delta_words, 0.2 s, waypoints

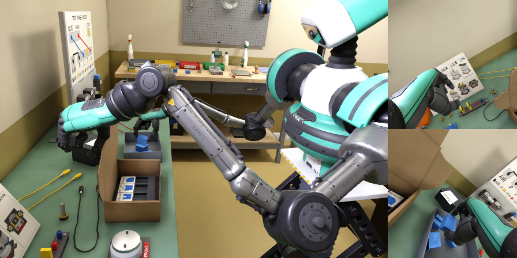R -171 466 1017, -27 96 1, -96 -27 -2, 19, tips 15 23 124, 16 70 125, 6 44 64, -10 41 57, -22 41 52. L -207 263 498, -27 95 17, 96 26 8, 17, tips 15 -25 124, 15 -69 125, 6 -44 74, -10 -40 66, -21 -39 60. Base. Camera 570, 2 38 92, 100 -6 0

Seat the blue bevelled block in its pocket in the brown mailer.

R right 9 up 13 near 49 tipleft 2 close 15t502520495i503481494m500501499r500501499l500500500 L right 0 close 1t500500500i500500500m500500500r500500500l500500499 B500500500
